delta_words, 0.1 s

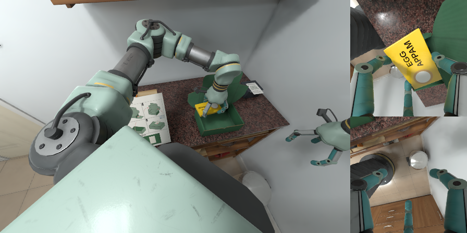R 526 457 164, 1 100 0, 83 0 -56, 101, tips 0 -59 147, 51 29 147, -51 29 146. L 180 478 370, -1 100 -1, -29 0 96, 85, tips 0 60 146, 39 -24 146, -38 -24 146. Base. Head 37 55. Camera 1485, 0 82 57, 100 0 0

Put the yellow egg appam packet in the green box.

R right 0 open 1i500500500m500500500 L right 67 down 56 away 12 cw 5 close 15t500480499i498513499m503514498 B500500500
